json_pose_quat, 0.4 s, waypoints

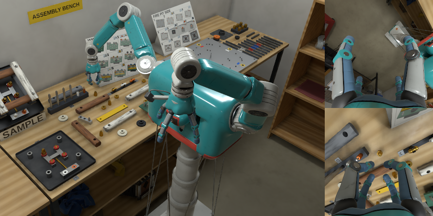R 65 -683 110, 0 0 -100, -24 97 0, 33, tips 0 -23 123, 23 0 123, 0 23 123, -23 0 123. L 433 237 576, 1 0 -100, 0 -100 0, 126, tips 0 73 123, 73 0 123, 0 -73 123, -73 0 123. Base. Camera 1040 701 1240, -59 -52 -62, -69 72 6
{"right": {"position": [0.065, -0.683, 0.110], "rotation": [0.001, 0.122, -0.992, 0.001], "gripper": 0.033, "thumb": [0.000, -0.023, 0.123], "index": [0.023, 0.000, 0.123], "middle": [0.000, 0.023, 0.123], "ring": [-0.023, 0.000, 0.123]}, "left": {"position": [0.433, 0.237, 0.576], "rotation": [0.001, 1.000, 0.001, 0.003], "gripper": 0.126, "thumb": [0.000, 0.073, 0.123], "index": [0.073, 0.000, 0.123], "middle": [0.000, -0.073, 0.123], "ring": [-0.073, 0.000, 0.123]}, "base": [0.000, 0.000, 0.000]}

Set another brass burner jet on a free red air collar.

{"right": {"position": [0.056, -0.689, 0.110], "rotation": [0.002, 0.129, -0.992, 0.001], "index": [0.024, 0.000, 0.123], "ring": [-0.024, 0.000, 0.123]}, "left": {"rotation": [0.001, 1.000, 0.000, 0.002]}}
